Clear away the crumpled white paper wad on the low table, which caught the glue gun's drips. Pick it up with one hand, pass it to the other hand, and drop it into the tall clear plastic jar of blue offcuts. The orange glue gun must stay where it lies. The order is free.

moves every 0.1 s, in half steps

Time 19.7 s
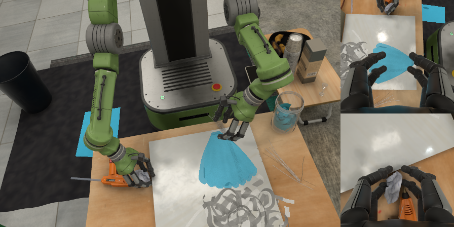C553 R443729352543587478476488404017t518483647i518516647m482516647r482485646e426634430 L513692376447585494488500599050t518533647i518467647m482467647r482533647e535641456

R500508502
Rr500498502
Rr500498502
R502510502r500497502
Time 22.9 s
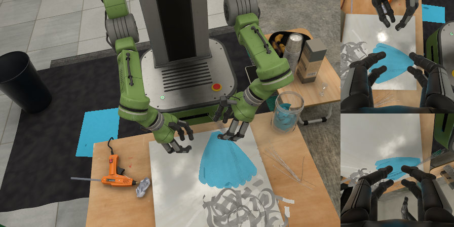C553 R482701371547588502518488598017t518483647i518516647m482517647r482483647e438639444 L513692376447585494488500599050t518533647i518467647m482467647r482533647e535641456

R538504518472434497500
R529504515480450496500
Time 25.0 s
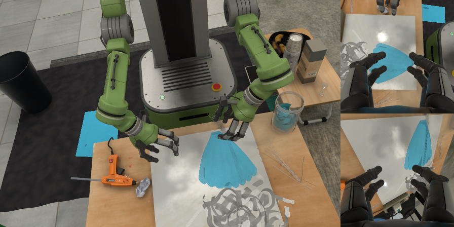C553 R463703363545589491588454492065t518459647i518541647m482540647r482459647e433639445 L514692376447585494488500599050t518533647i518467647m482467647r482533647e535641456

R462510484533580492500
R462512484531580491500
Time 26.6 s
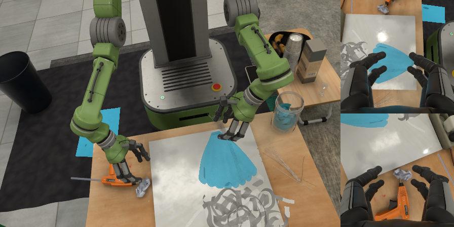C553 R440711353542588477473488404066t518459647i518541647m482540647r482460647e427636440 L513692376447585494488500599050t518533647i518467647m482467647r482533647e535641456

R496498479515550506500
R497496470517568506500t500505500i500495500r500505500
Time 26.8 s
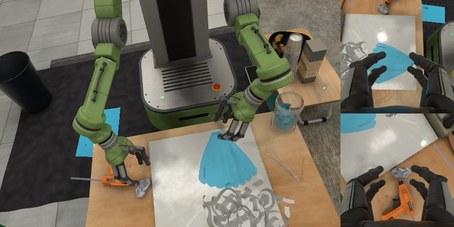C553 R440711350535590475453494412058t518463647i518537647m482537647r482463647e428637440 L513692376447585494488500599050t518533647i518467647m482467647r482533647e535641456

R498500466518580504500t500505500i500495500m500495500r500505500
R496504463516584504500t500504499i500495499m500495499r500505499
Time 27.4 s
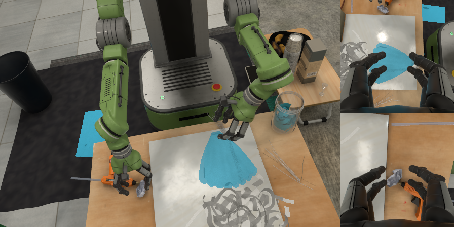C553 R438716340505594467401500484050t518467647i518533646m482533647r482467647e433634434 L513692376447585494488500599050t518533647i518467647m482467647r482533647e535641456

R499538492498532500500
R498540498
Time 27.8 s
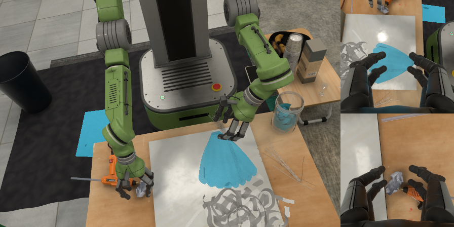C553 R438724339502594466400500492050t518467647i518533646m482533647r482467647e434633430 L513692376447585494488500599050t518533647i518467647m482467647r482533647e535641456

R500536502
R498528500
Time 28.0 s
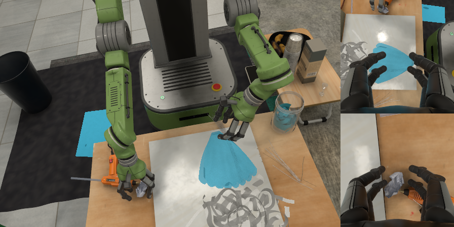C553 R438728339502594466400500492050t518467647i518533646m482533647r482467647e434633428 L514692376447585494488500599050t518533647i518467647m482467647r482533647e535641456

R500520500
R500512500
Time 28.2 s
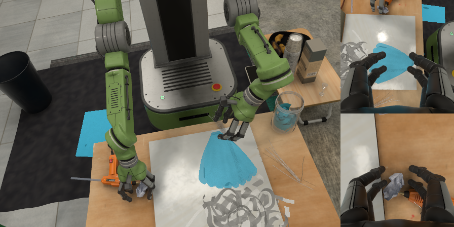C553 R438729339502594466400500492050t518467647i518533646m482533647r482467647e434632427 L513692376447585494488500599050t518533647i518467647m482467647r482533647e535641456

R500506502
hold
hold
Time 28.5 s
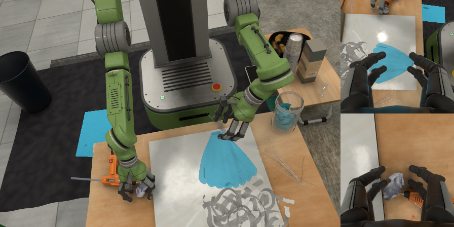C553 R438730339502594466400500492050t518467647i518533646m482533647r482467647e434632426 L513692376447585494488500599050t518533647i518467647m482467647r482533647e535641456

Rt500505500i500495500m500495500r500505500
R500502500
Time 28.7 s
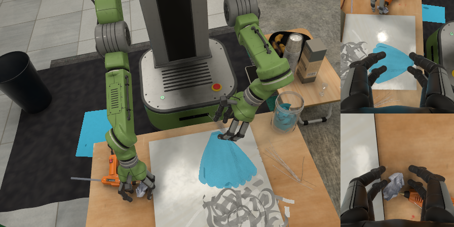C553 R438730339502594466400500492047t518469647i518532647m482531647r482469647e434632426 L513692376447585494488500599050t518533647i518467647m482467647r482533647e535641456

Rt500505500i500495500m500495500r500505500
Rt500506500i500495500m500495500r500505500
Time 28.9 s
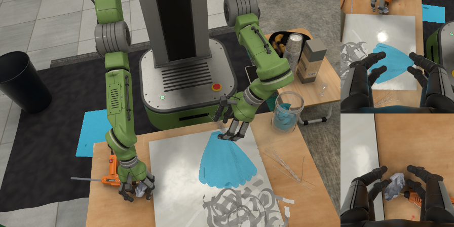C553 R438730339502594466400500492041t518472647i518529647m482528647r482472647e434632426 L513692376447585494488500599050t518533647i518467647m482467647r482533647e535641456

Rt500506500i500495500m500495500r500505500
Rt500506500i500495500m500495500r500505500
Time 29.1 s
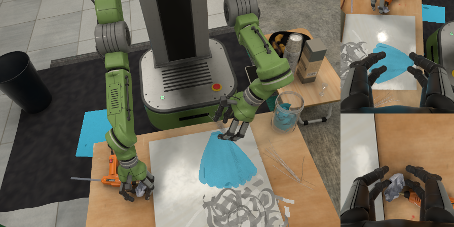C553 R438730339502594466400500492034t518476647i518526646m482525647r482475647e434632426 L513692376447585494488500599050t518533647i518467647m482467647r482533647e535641456

Rt500506500i500495500m500495500r500505500
Rt500506500i500495500m500495500r500505500
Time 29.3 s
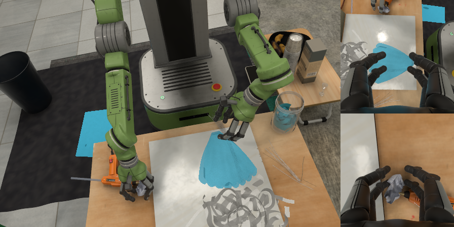C553 R438730339502594466400500492027t518479647i518523646m482523647r482477647e434632426 L513692376447585494488500599050t518533647i518467647m482467647r482533647e535641456

Rt500506500i500495500m500495500r500505500
Rt500506500i500495500m500495500r500505500
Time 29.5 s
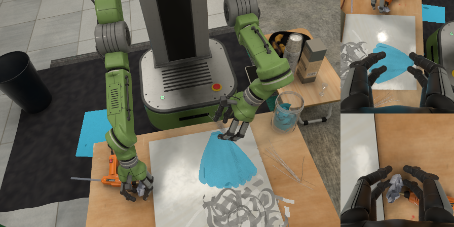C553 R438730339502594466400500492021t518483647i518520646m482520647r482480647e434632426 L513692376447585494488500599050t518533647i518467647m482467647r482533647e535641456

Rt500506500i500495500m500495500r500505500
Rt500506500i500495500m500495500r500505500
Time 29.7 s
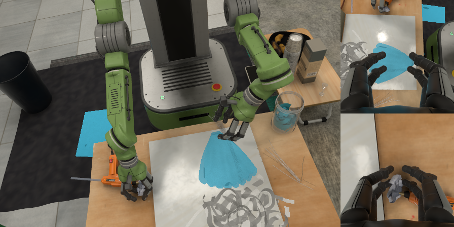C553 R438730339502594466400500492014t518487647i518517647m482518647r482481647e434632426 L513692376447585494488500599050t518533647i518467647m482467647r482533647e535641456

Rt500506500i500495500m500494500r500506500
Rt500506500i500495500m500494499r500506499
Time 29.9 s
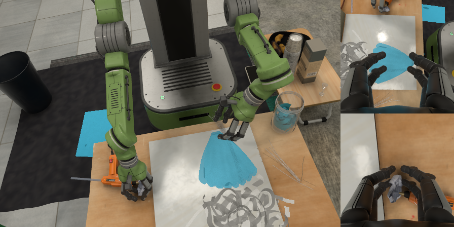C553 R438730339502594466400500492010t518489647i518515647m482518647r482482647e434632426 L513692376447585494488500599050t518533647i518467647m482467647r482533647e535641456

Rt500506500i500495500m500493499r500507499
Rt500506500i500495500m500492499r500508499
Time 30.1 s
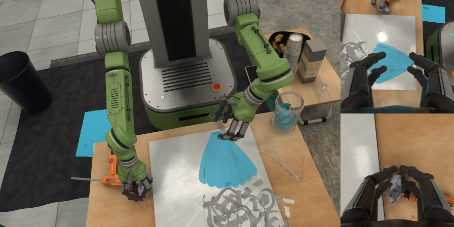C553 R438730339502594466400500492002t518494647i518512647m482516648r482483648e434632426 L513692376447585494488500599050t518533647i518467647m482467647r482533647e535641456

Rt500506500i500495500
Rt500505500i500495500m500492499r500508499
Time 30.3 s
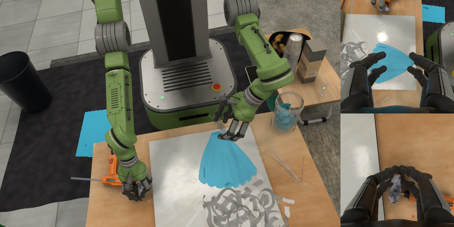C553 R438729339502594466400500492000t518497647i518510647m482515648r482484648e434632426 L513692376447585494488500599050t518533647i518467647m482467647r482533647e535641456

Ri500494500m500497499r500503499
R500506500t500503499i500493499m500497498
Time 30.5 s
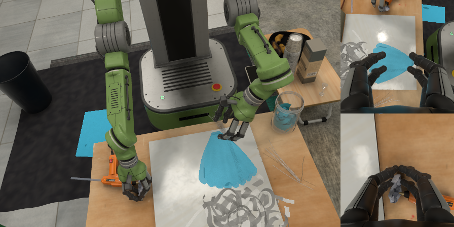C553 R438729339502594466400500492000t518497648i518510648m482515648r482485648e434632426 L513692376447585494488500599050t518533647i518467647m482467647r482533647e535641456

R500508500i500492499
Ri500491499r500502499
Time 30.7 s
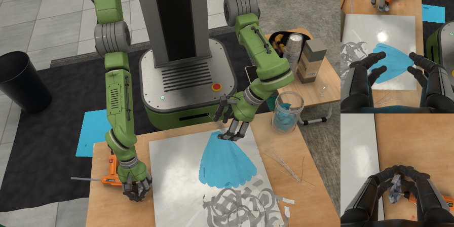C553 R438730339502594466400500492000t518496648i518509649m482515647r482485647e434632426 L514692376447585494488500599050t518533647i518467647m482467647r482533647e535641456

R500508502t500504498i500495498r500503499
Rt500506497i500493496m500494498r500506498
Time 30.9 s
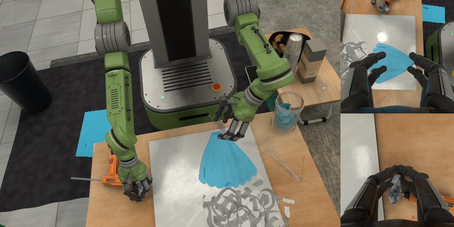C553 R438730339502594466400500492000t518496648i518508649m482515647r482485647e434632426 L514692376447585494488500599050t518533647i518467647m482467647r482533647e535641456

R500508502
hold
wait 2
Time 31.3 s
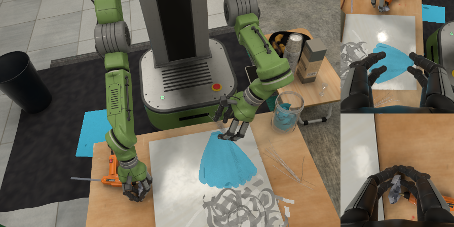C553 R438730338502594466400500492000t518497648i518509648m482514647r482485647e434632425 L514692376447585494488500599050t518533647i518467647m482467647r482533647e535641456

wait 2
R506506503
R510504503
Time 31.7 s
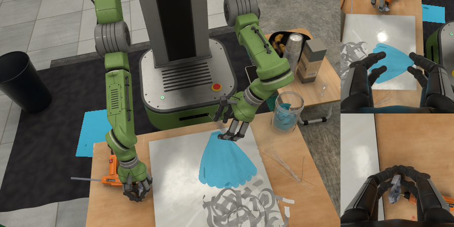C553 R438730338502594466400500492000t518497648i518509648m482514647r482486647e434632425 L513692376447585494488500599050t518533647i518467647m482467647r482533647e535641456

R513498505
R515490506500502500500
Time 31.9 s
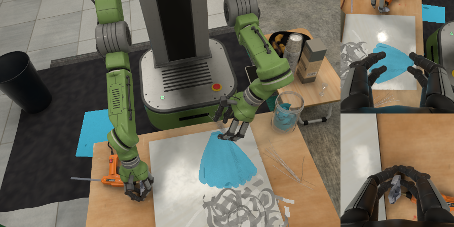C553 R439730339502594466400499492000t518497648i518509648m482514647r482487647e435632426 L513692376447585494488500599050t518533647i518467647m482467647r482533647e535641456

R518478502
R518472504500498500500
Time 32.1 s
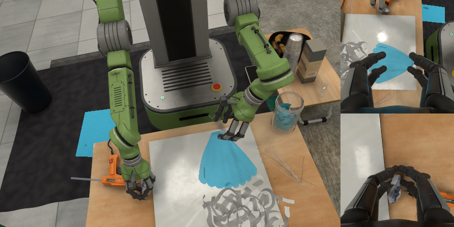C553 R441727339502594466400499493000t518497648i518509648m482513647r482487646e436633428 L514692376447585494488500599050t518533647i518467647m482467647r482533647e535641456

R515468508500484504500
R515466510501466508500
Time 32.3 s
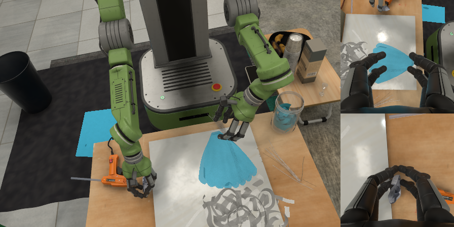C553 R443724340502594466401498488000t518497648i518509648m482513647r482487646e436634431 L514692376447585494488500599050t518533647i518467647m482467647r482533647e535641456

R515466510503444512500
R515466512502424516500
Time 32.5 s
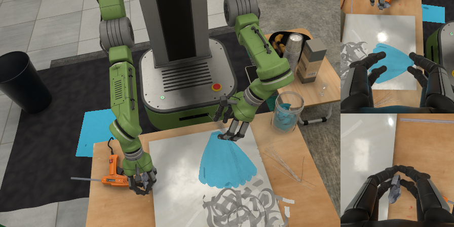C553 R445720341504595468405494469000t518497648i518509648m482513647r482487646e436634433 L513692376447585494488500599050t518533647i518467647m482467647r482533647e535641456

R515466514502414518500
R517466514500412518500
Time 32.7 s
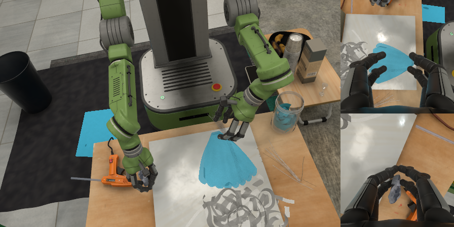C553 R447716343508595470421488440000t518497648i518509648m482513647r482487646e436634435 L513692376447585494488500599050t518533647i518467647m482467647r482533647e535641456

R518470516498412516500
R520472518498412516500
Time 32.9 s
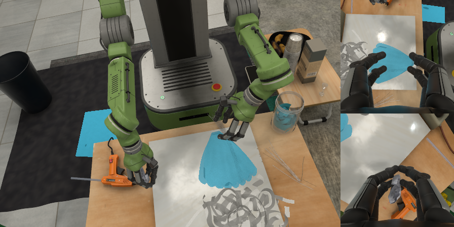C553 R449712345511596473445483418000t518497648i518509648m482513647r482487646e436634436 L513692376447585494488500599050t518533647i518467647m482467647r482533647e535641456

R524474519496412514500
R526478519495412513500
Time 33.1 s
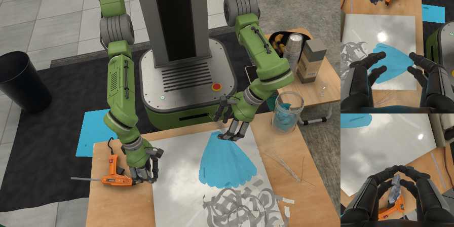C553 R451709347514596475476479405000t518497648i518509648m482513647r482487646e436634437 L513692376447585494488500599050t518533647i518467647m482467647r482533647e535641456

R526480519493412511500e501508508 Le500498500
R528482521493412509500
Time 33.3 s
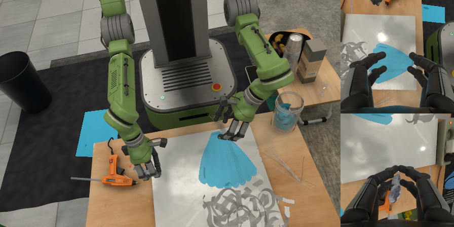C553 R454707349518596478509476403000t518497648i518509648m482513647r482487646e436635438 L514692376447585494488500599050t518533647i518467647m482467647r482533647e535641456

R530484523491412509500
R530486523489412509500
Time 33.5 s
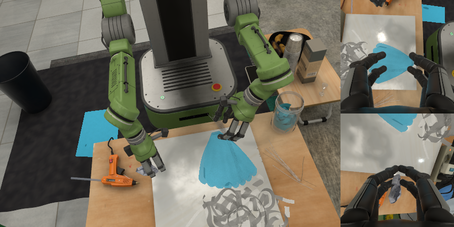C553 R458705351521596481541474413000t518497648i518509648m482513647r482487646e436635439 L513692376447585494488500599050t518533647i518467647m482467647r482533647e535641456

R530490523487412507500
R532492522485412504500
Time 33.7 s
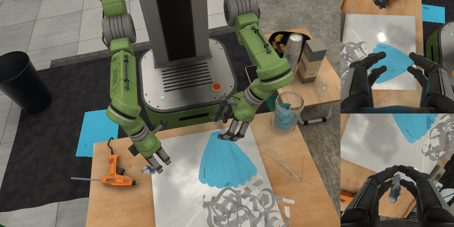C553 R461703354524596484568471432000t518497648i518509648m482513647r482487646e437636440 L513692376447585494488500599050t518533647i518467647m482467647r482533647e535641456

R532494524483412504500
R532494524484412502500
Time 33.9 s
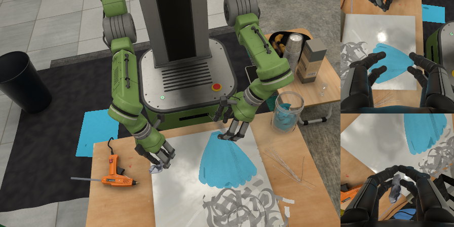C553 R465703357527595486586469460000t518497648i518509648m482513647r482487646e437636441 L513692376447585494488500599050t518533647i518467647m482467647r482533647e535641456

R532496524482412502500
R532496522480414500500
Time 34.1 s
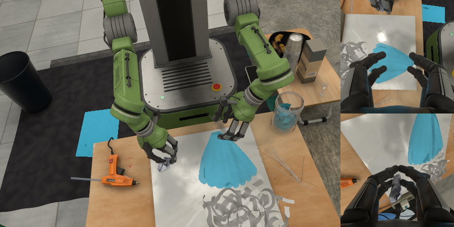C553 R468702359531595490595468492000t518497648i518509648m482513647r482487646e437636441 L513692376447585494488500599050t518533647i518467647m482467647r482533647e535641456

R534498524478414500500
R534500524476414497500
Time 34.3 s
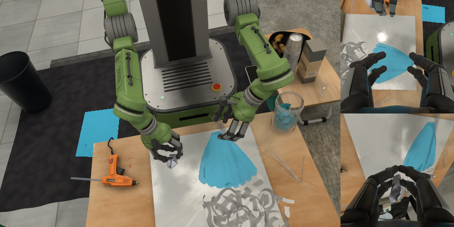C553 R472701362534594492592469525000t518497648i518509648m482513647r482487646e438637442 L513692376447585494488500599050t518533647i518467647m482467647r482533647e535641456

R534502524476414495500
R534500522474414495500
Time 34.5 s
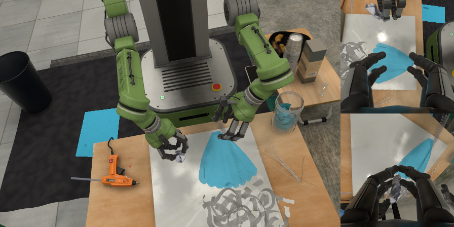C553 R476702364537593496578471556000t518497648i518509648m482512647r482487646e438637443 L513692376447585494488500599050t518533647i518467647m482467647r482533647e535641456

R534500522472414495500
R532502524473416493500
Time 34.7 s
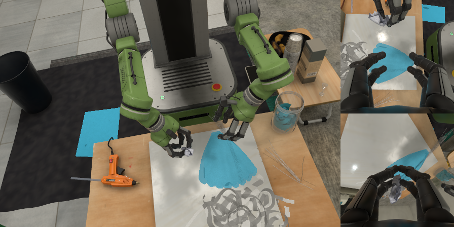C553 R479701367540592499555477580000t518497648i518509648m482512647r482487646e439638443 L514692376447585494488500599050t518533647i518467647m482467647r482533647e535641456

R532502524471418491500
R532504524469420491500
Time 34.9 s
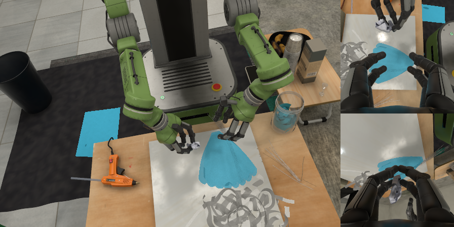C553 R483701369543590502527486595000t518497648i518509648m482512646r482487646e439638443 L514692376447585494488500599050t518533647i518467647m482467647r482533647e535641456

R526504519473432491500
R519502514481450492500
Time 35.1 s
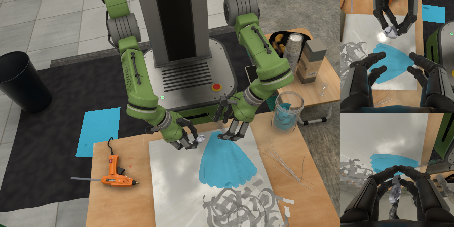C553 R486702372545589504500496600000t518497648i518509648m482512646r482487646e440639444 L514692376447585494488500599050t518533647i518467647m482467647r482533647e535641456

R511502509490472495500
hold
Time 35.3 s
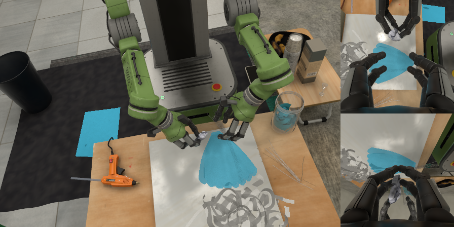C553 R487702373546589506488500599000t518497648i518509648m482512646r482487646e440639443 L514692376447585494488500599050t518533647i518467647m482467647r482533647e535641456

hold
hold
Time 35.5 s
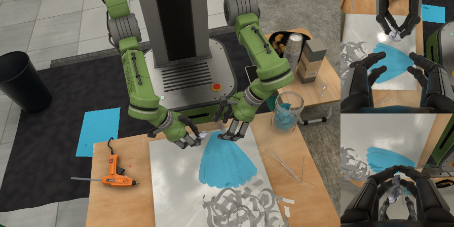C553 R488702373546588506488500599000t518497648i518509648m482512646r482487646e440639443 L514692376447585494488500599050t518533647i518467647m482467647r482533647e535641456

L480504496
L461508490
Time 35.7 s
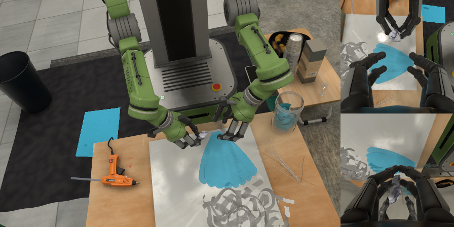C553 R488702373546588506488500599000t518497648i518509648m482512646r482487646e440639443 L512692375447585494488500599050t518533647i518467647m482467647r482533647e535641456

L451514489
L451518491
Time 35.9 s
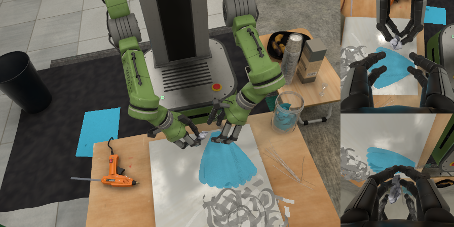C553 R487702373546588506488500599000t518497648i518509648m482512646r482487646e440639443 L507694374447585494488500599050t518533647i518467647m482467647r482533647e533640454

L460518496
L474512497
